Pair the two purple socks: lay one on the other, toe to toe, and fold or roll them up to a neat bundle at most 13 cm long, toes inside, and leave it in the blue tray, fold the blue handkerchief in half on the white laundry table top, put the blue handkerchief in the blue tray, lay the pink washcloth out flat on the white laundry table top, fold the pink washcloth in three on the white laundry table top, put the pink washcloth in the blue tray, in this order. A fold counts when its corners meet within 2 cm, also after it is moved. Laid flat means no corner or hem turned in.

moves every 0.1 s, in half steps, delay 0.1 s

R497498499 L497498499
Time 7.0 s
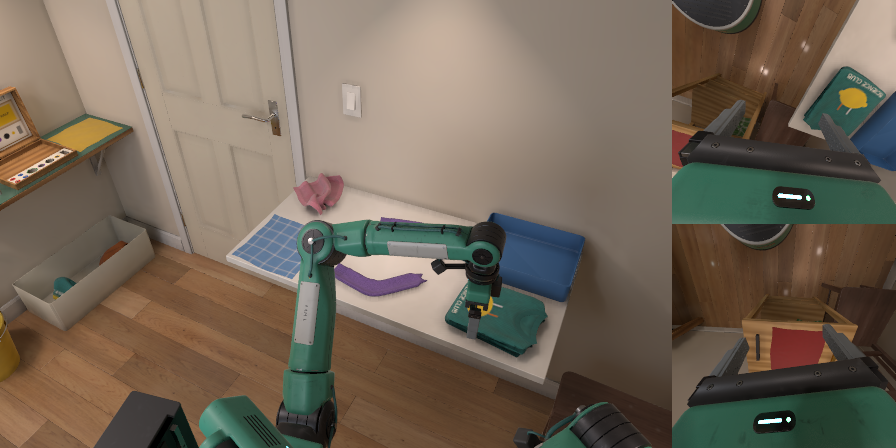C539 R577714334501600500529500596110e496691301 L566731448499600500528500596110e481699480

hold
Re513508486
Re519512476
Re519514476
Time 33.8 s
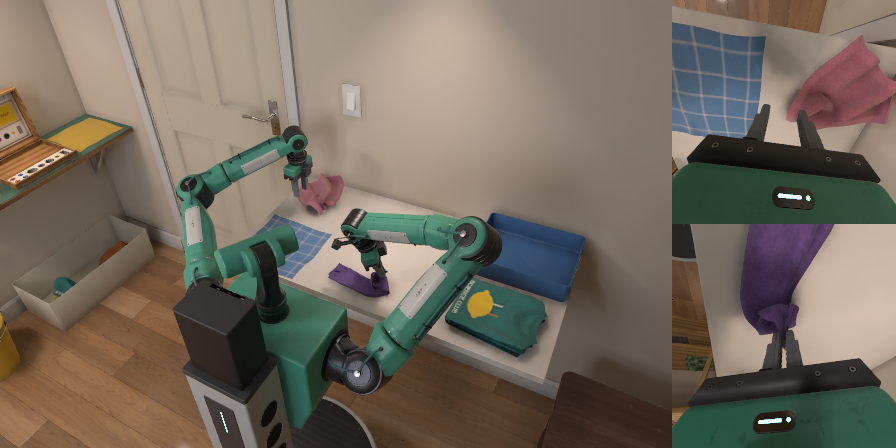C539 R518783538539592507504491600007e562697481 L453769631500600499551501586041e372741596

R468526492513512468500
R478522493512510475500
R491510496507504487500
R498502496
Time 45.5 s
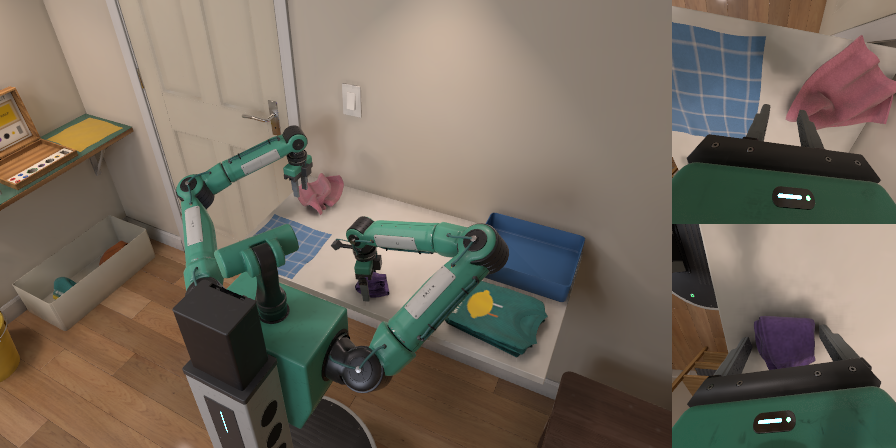C539 R511793536509600499524499597082e576711481 L453769631500600499551501586041e372741596

R508504494498502501476
R510504493
R508504494497500499490
R510504493499500498490
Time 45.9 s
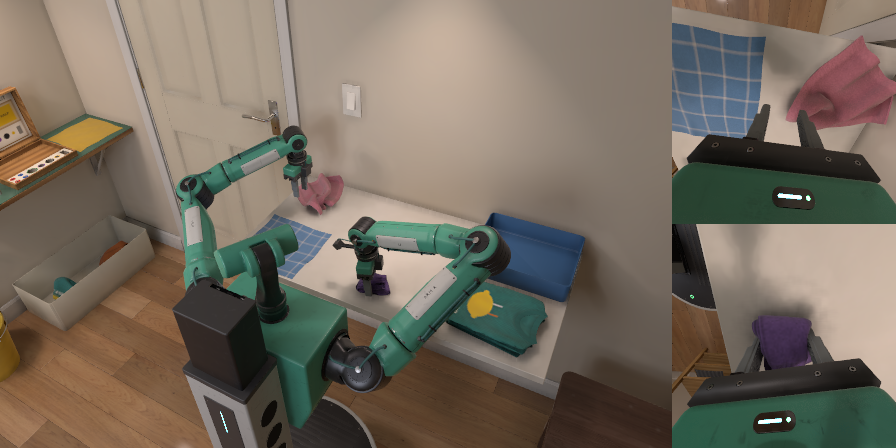C539 R512793535508600499524499597052e577711480 L453770632500600499551501586041e372741596

R510504493499500498490
R510504493497500499490
R512504496499500498490
R512504496499500498490
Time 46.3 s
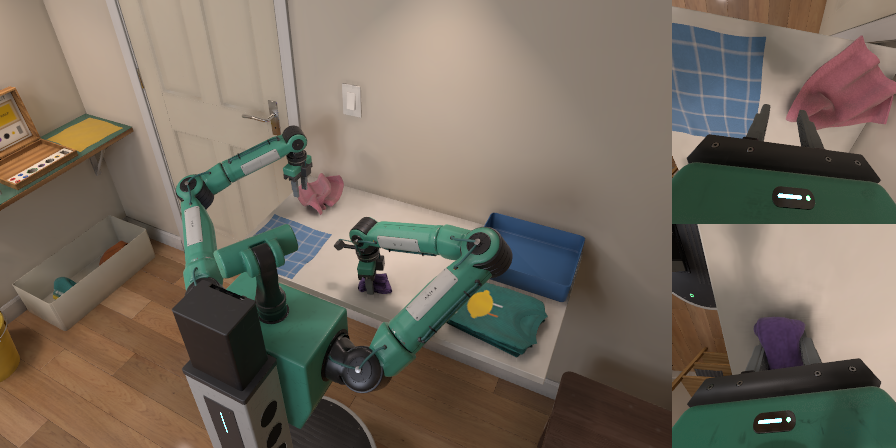C539 R513793535508600499524499597033e578712479 L453770632500600499551501586041e372741596

R512496493499500498490
R520460499
R525418505499502498497e497478465
R524396507e495472462
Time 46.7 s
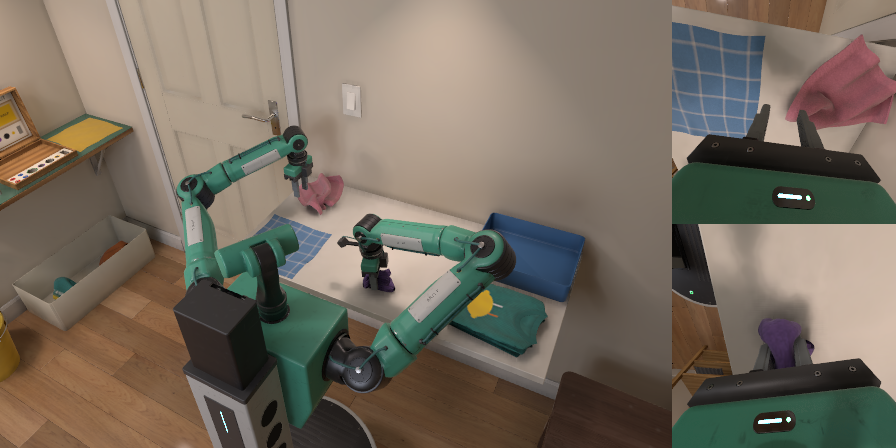C539 R517785535508600498524500597022e579710475 L453770631500600499551501586041e372741596

R527394508e497478465
R537408510500498500500e502488470
R548424513500496500500e506496474
R565448515501486497500e514510479
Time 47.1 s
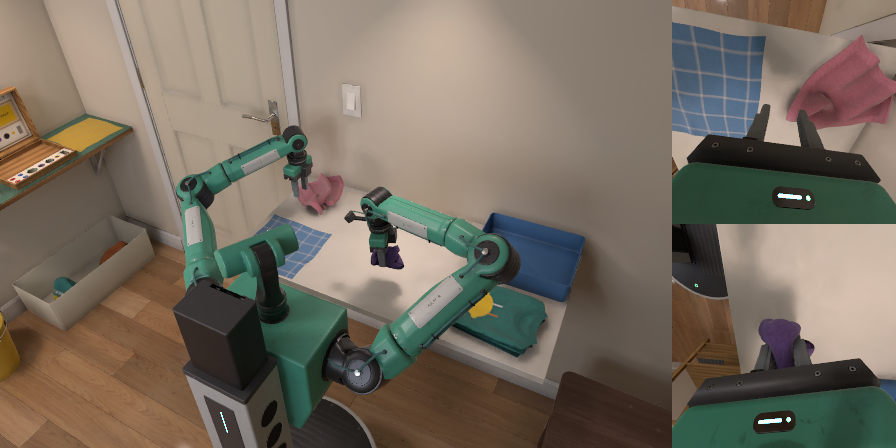C539 R525765538508600498523500597022e579707467 L453769631500600499551501586041e372741596

R578468519502476495500e522522481
R594486522502470495500e529532482
R599496524502470495500e531536486
R602500525502470495500e529536487
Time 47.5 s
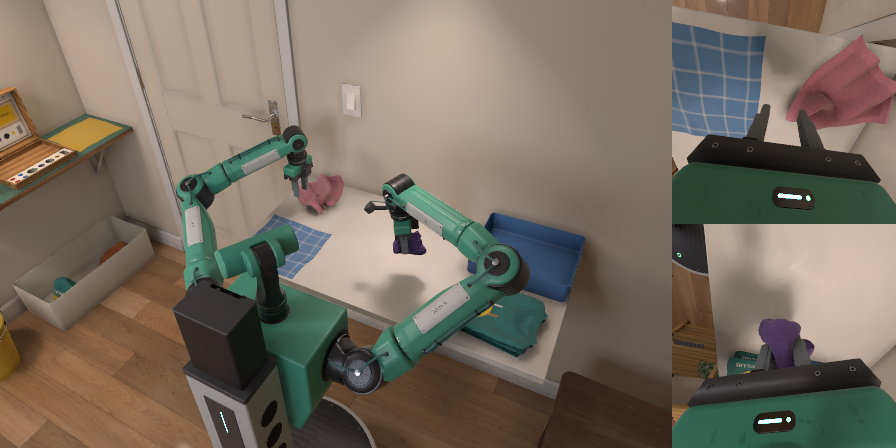C539 R541761542511599501506499600022e583711463 L453769631500600499551501586041e372741596

R602500525503470496500e526534486
R604500524503470496500e523532488
R604500524502470495500e519530492
R602500525502468495500e516528496
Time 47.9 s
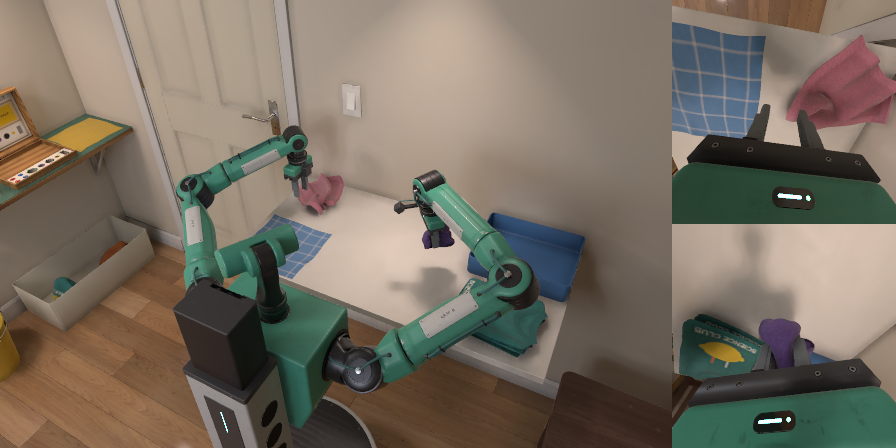C539 R566761548513599505481498598022e590720459 L453769631500600500551501586041e372741596

R600500526502468495500e515526499
R603500527502470495500e513524502
R603500527502470495500e510522506
R602500525502470495500e508522511
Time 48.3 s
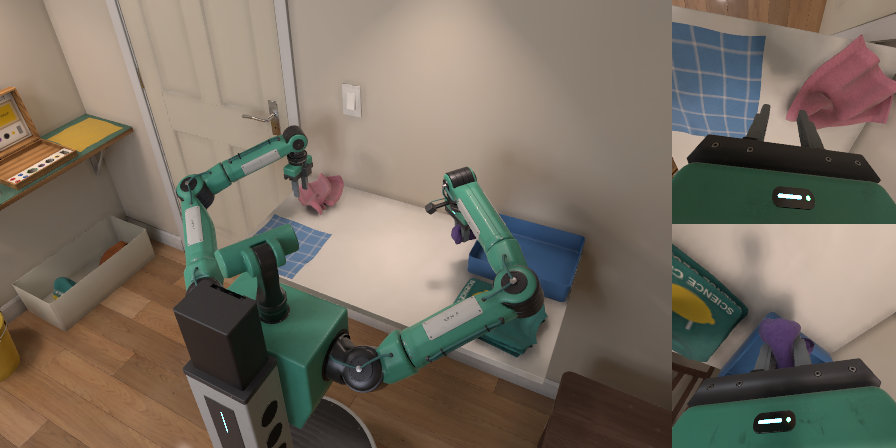C539 R589762554515598509459498591022e593725459 L453769631500600500551501586041e372741596

R600498526504470495500e508520514
R601498527504470495500e505518518
R603498527503470494500e502514529
R601498527502468495500
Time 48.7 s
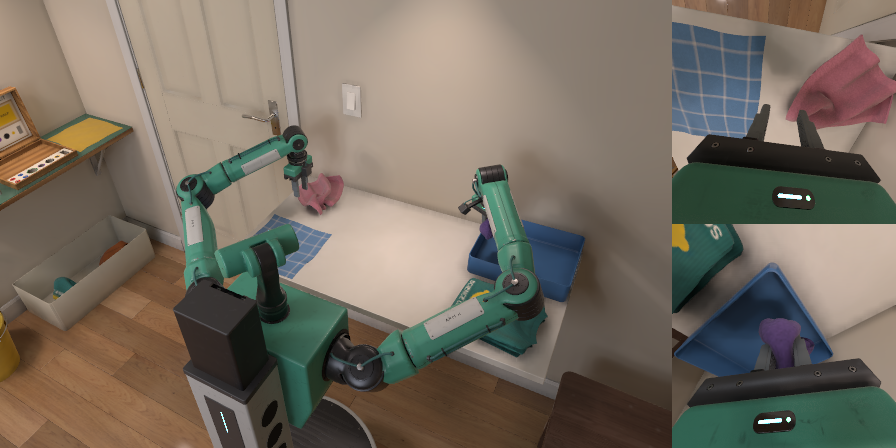C539 R611762560515598514440498580022e594729462 L453769631500600500551501586041e372741596

R601498527502468495500
R601498527503470494500
R593498525503472494500
R557496517503482496500
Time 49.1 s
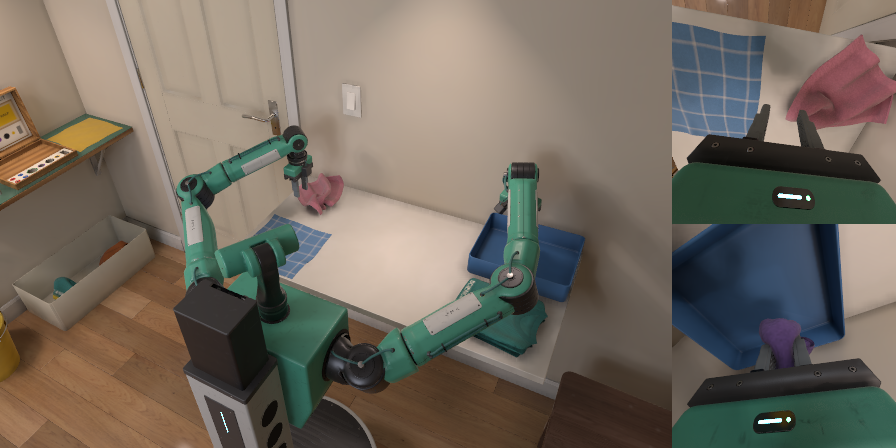C539 R631763565515597518425499566022e594731468 L453769631500600500551501586041e372741596

R517496507
hold
hold
hold
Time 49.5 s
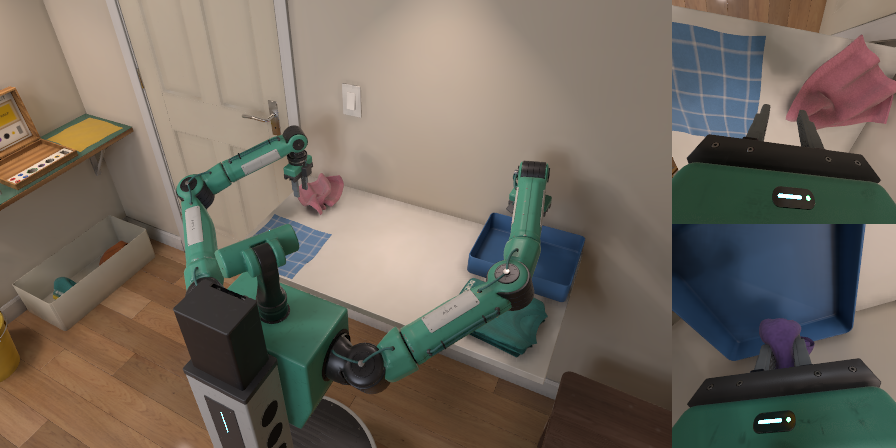C539 R636763566515597519422500562022e593733473 L453769631500600500551501586041e372741596

hold
R498496501
R496496502
R496496500
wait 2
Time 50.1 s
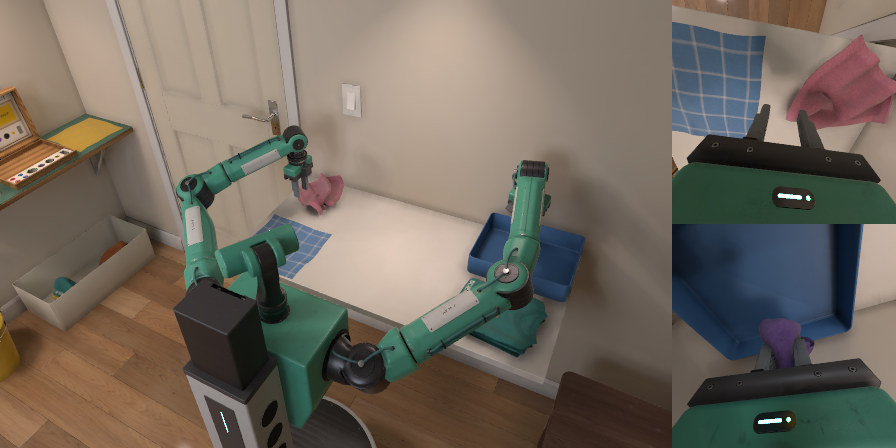C539 R635762567515597519422500562022e593732473 L453769631500600499551501586041e372741596

R499498498
R507522501
R518564504
R526594506
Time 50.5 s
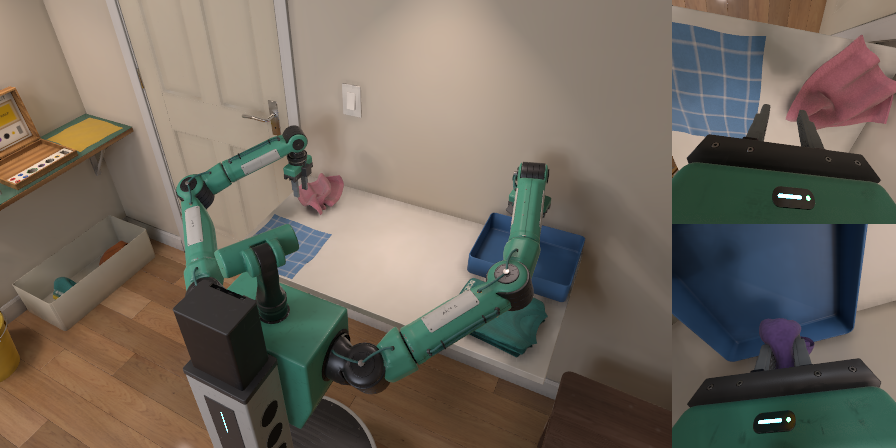C539 R637768567515597519422500562022e594735473 L453769631500600500551501586041e372741596

R527598508
R523584508
R514568506e504528512
R505546502500500500514
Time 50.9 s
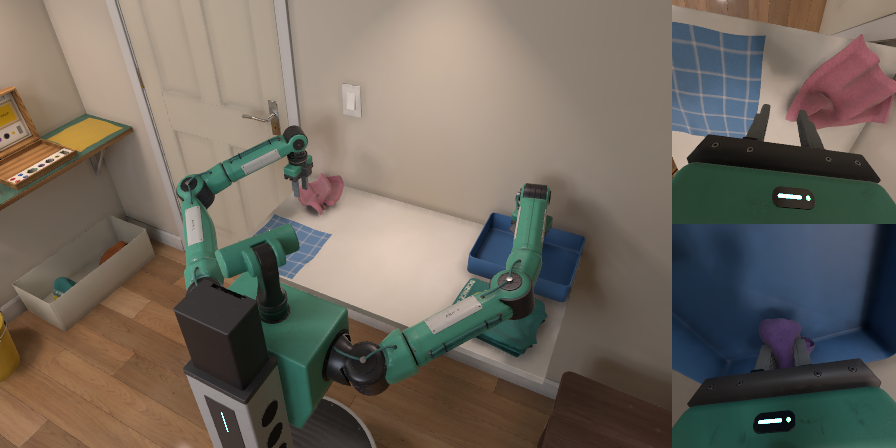C539 R642788570515597519422500562022e596744474 L453769631500600499551501586041e372741596

R499522498
R496508497502500499523
R495498496
R494494494500500500517
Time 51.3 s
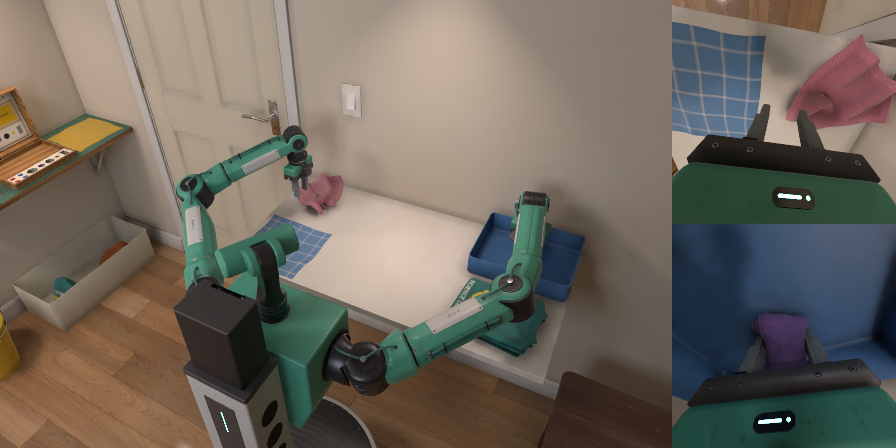C539 R642791569515597519422500562052e597745473 L453769631500600500551501586041e372741596

R493494495
R492488493500500500510
R494474492
R493456490
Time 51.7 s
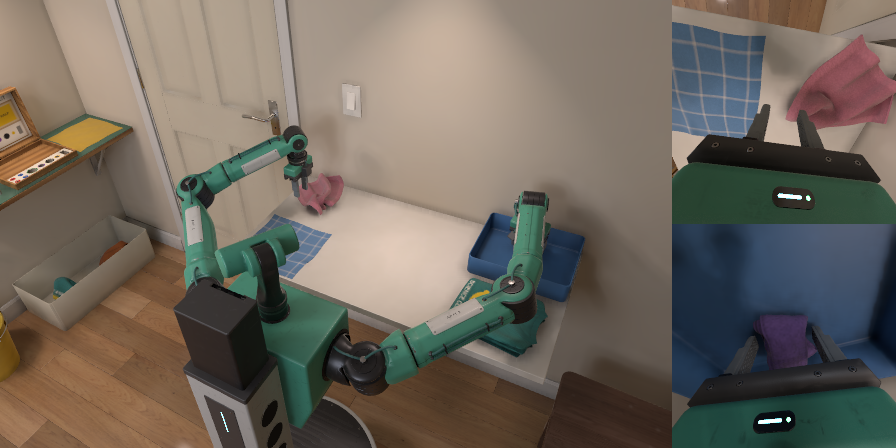C539 R641788568515597519422500562080e597743472 L453769631500600499551501586041e372741596

R490440490
R479430486496504502500
R462428484494512506500
R444430485490520510500
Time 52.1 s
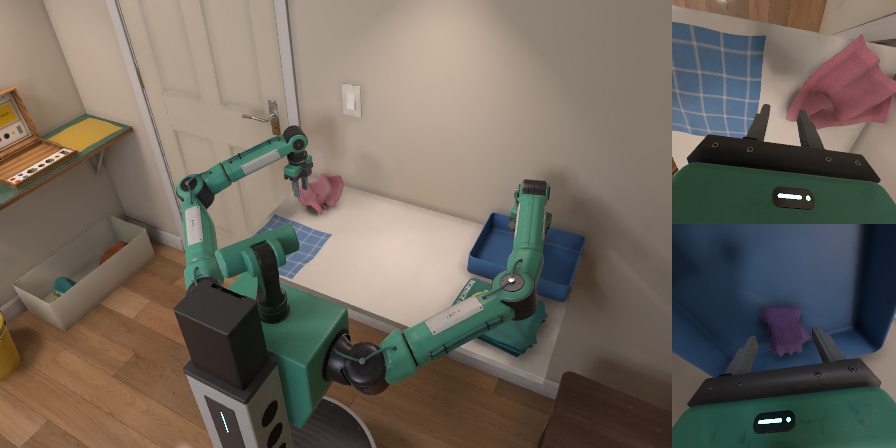C539 R637775566514598517424500566080e595738471 L453769631500600499551501586041e372741596

R431432481487526514500
R423438483486528517500e478462519
R417444485484530517500
R413454494486530517497
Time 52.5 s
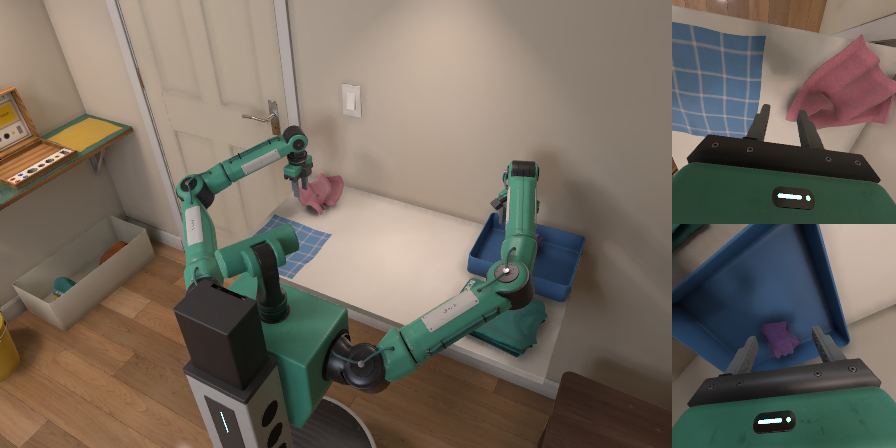C539 R621762562505600505440499580080e591729473 L453769631500600499551501586041e372741596

R410468505492528511500
R407484516496528505496
R402496525498528501500
R398504534498528501497e479484525
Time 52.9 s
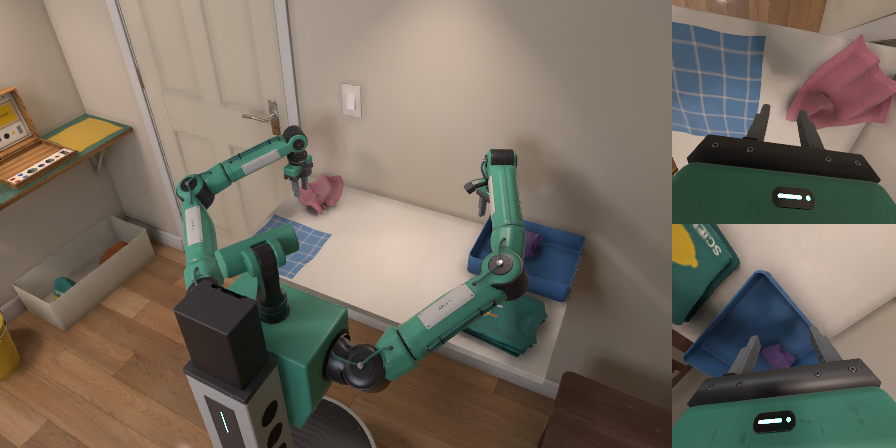C539 R604757565501600500456500590073e589726475 L453769631500600499551501586041e372741596

R397508537501528502500
R397508537501526502496
R399510536500526500500
R397510537500528500496
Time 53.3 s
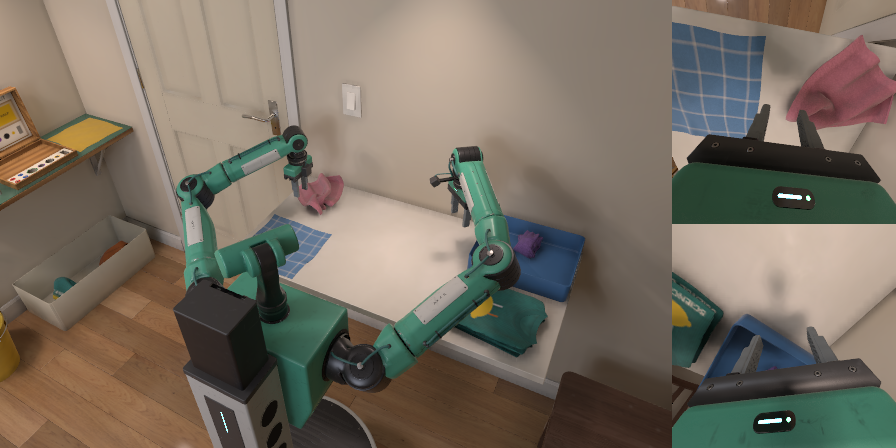C539 R579760574501600500477500597066e583723483 L453769631500600499551501586041e372741596

R397510537501528502500e467486545
R397510537501528502497e462484548
R397508537500528500500
R397510537500528500496
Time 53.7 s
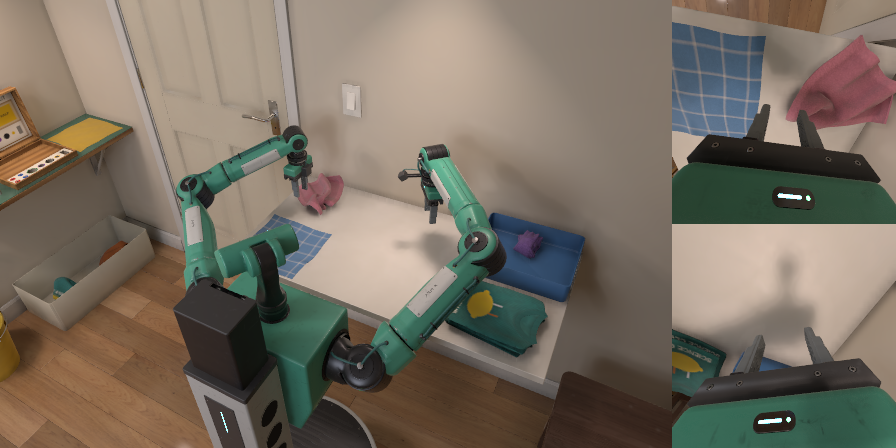C539 R557762582500600500498500600059e576719492 L453769631500600499551501586041e372741596

R399510536500528500500
R401508535502526499496
R399508536503526501500e442490554
R397510537501528502496e437490552
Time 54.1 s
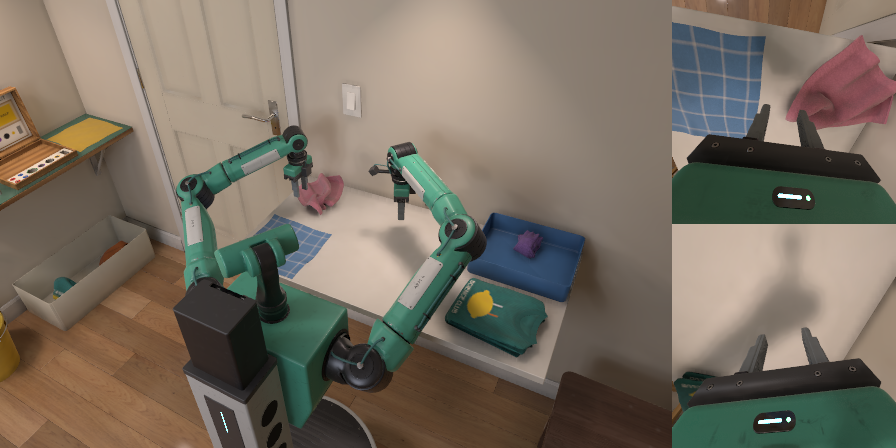C539 R537764589501600500516500599051e568718500 L453770631500600499551501586041e372741596

R399510536500528500500
R399508536500528500497
R399510536502528499500
R399510536502526499496
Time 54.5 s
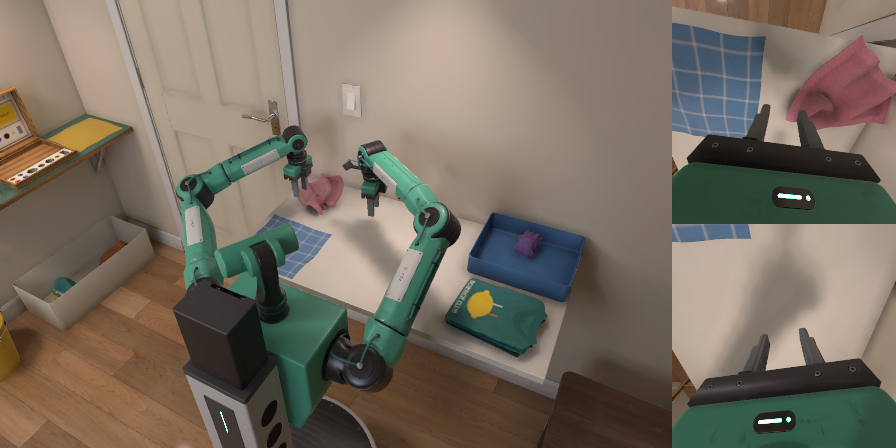C539 R512767599501600500539500592044e550716514 L453770632500600499551501586041e372741596

R401510535501526502500
R424506527501520502500
R464502513e464502517
Re487498505
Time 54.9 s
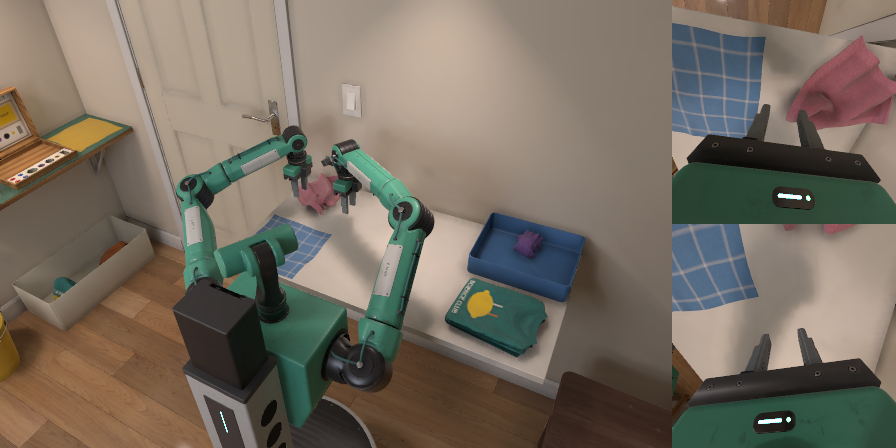C539 R496769605500600499551500586040e537717521 L453770632500600499551501586041e372741596

hold
R501498497500502500500
hold
hold
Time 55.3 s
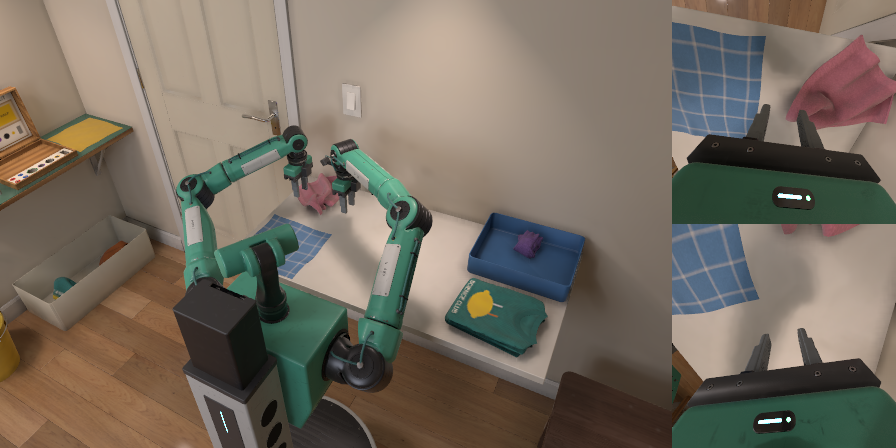C539 R496768605500600500552500585040e536717521 L453770632500600499551501586041e372741596

B497502500
B487506500
R500498496 B474512500
B461517501
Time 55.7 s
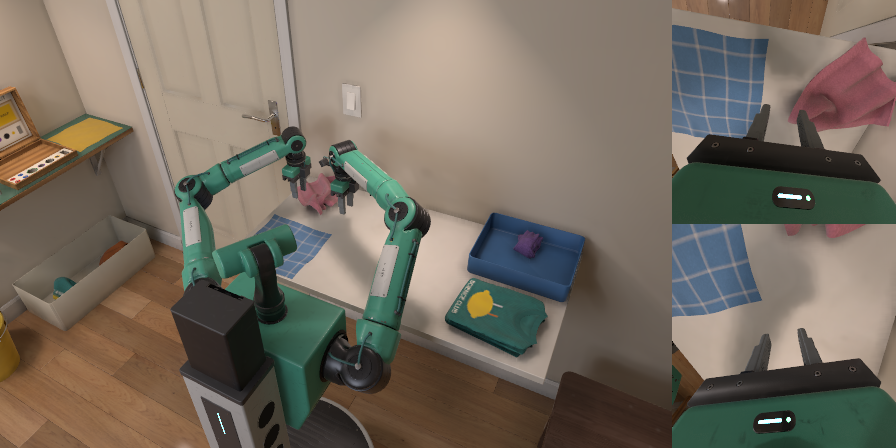C539 R492769602500600499552501585040e532716518 L449770629499600499551501586041e367741593

B452521501
B446524501
B446524501
B450523501
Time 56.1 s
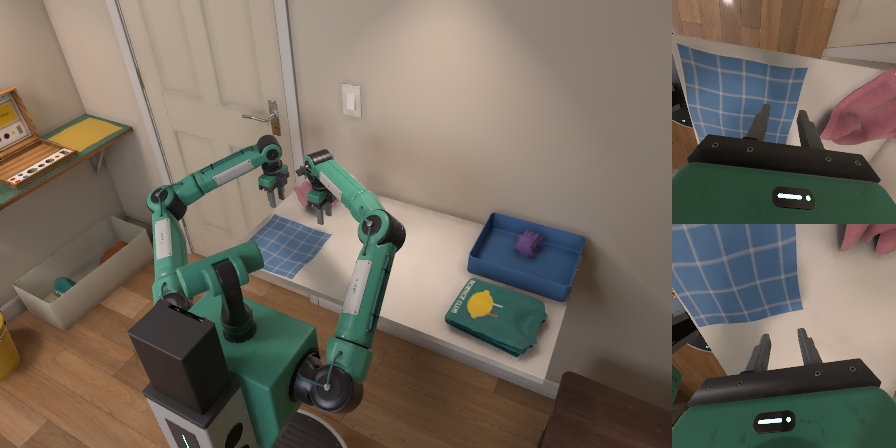C539 R472768587501600500552500586040e512716503 L428769613500600500551500586041e347741578

B457519501
B466515501
B479509501
hold
